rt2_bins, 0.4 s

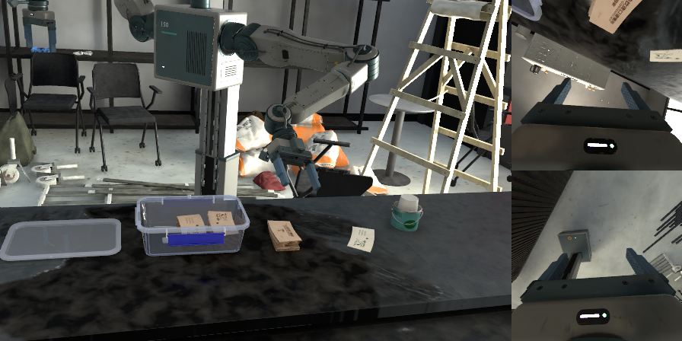R 451 -378 1354, 0 0 -100, 0 -100 0, 110. L 510 677 1159, 51 66 -56, -86 44 -26, 96. Camera 1599 1148 1639, -82 -45 -36, -51 86 8

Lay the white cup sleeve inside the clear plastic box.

0 128 128 128 128 128 128 0 98 158 111 88 123 211 32
